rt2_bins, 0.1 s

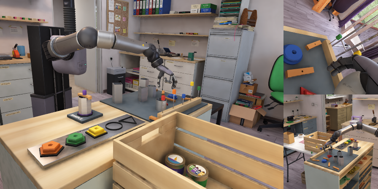R 641 -30 98, -1 0 -100, 99 16 -1, 57, tips 12 4 104, 20 74 105, 5 74 106, -8 34 56. Base. Camera 810 -1016 340, -28 92 -28, 95 30 5

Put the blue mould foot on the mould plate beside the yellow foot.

0 132 141 121 128 128 131 73 128 128 128 128 128 128 128 128 128 128 128 128 128 128 128
